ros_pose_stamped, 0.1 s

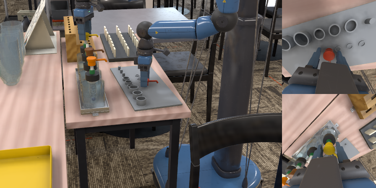R 563 -104 192, 0 0 -100, -51 -86 0, 44. L 330 57 26, 0 0 -100, -34 -94 0, 53. Base. Camera 664 1560 697, -19 -88 -43, -98 20 1
right_pose: {position: {x: 0.5634, y: -0.1044, z: 0.1922}, orientation: {x: -0.965, y: 0.263, z: 0.002, w: 0.001}}
right_gripper: {position: 0.0445}
left_pose: {position: {x: 0.3303, y: 0.0574, z: 0.0263}, orientation: {x: -0.985, y: 0.175, z: 0.000, w: 0.001}}
left_gripper: {position: 0.0528}
base: {forward: 0.0000, left: 0.0000, turn_left: 0.000}

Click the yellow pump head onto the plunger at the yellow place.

right_pose: {position: {x: 0.5639, y: -0.1045, z: 0.1913}, orientation: {x: -0.965, y: 0.263, z: 0.003, w: 0.001}}
right_gripper: {position: 0.0495}
left_pose: {position: {x: 0.3307, y: 0.0573, z: 0.0262}, orientation: {x: -0.985, y: 0.175, z: 0.000, w: 0.001}}
left_gripper: {position: 0.0270}
base: {forward: 0.0001, left: 0.0000, turn_left: 0.000}
